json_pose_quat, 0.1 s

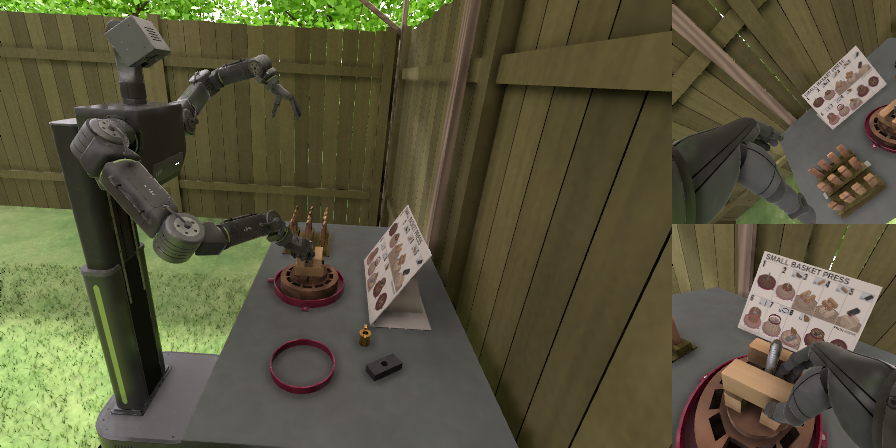R 544 9 138, 0 43 -90, 100 0 0, 29, tips 13 17 105, 20 58 106, 5 59 106, -9 36 47, -18 35 43. L 429 374 560, 0 0 -100, -100 0 0, 81, tips 13 10 103, 18 -89 104, 3 -90 105, -11 -90 102, -24 -88 86. Base. Camera 663 -1047 715, -1 92 -39, 100 3 5
{"right": {"position": [0.544, 0.009, 0.138], "rotation": [0.153, -0.691, -0.689, -0.156], "gripper": 0.029, "thumb": [0.013, 0.017, 0.105], "index": [0.020, 0.058, 0.106], "middle": [0.005, 0.059, 0.106], "ring": [-0.009, 0.036, 0.047], "little": [-0.018, 0.035, 0.043]}, "left": {"position": [0.429, 0.374, 0.560], "rotation": [0.001, 0.707, -0.707, 0.000], "gripper": 0.081, "thumb": [0.013, 0.010, 0.103], "index": [0.018, -0.089, 0.104], "middle": [0.003, -0.090, 0.105], "ring": [-0.011, -0.090, 0.102], "little": [-0.024, -0.088, 0.086]}, "base": [0.000, 0.000, 0.000]}

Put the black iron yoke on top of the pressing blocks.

{"right": {"position": [0.543, 0.009, 0.150], "gripper": 0.038, "thumb": [0.013, 0.014, 0.105], "index": [0.020, 0.064, 0.106], "middle": [0.005, 0.064, 0.106], "ring": [-0.009, 0.035, 0.050], "little": [-0.018, 0.034, 0.046]}, "left": {"rotation": [0.002, 0.707, -0.707, -0.001]}}
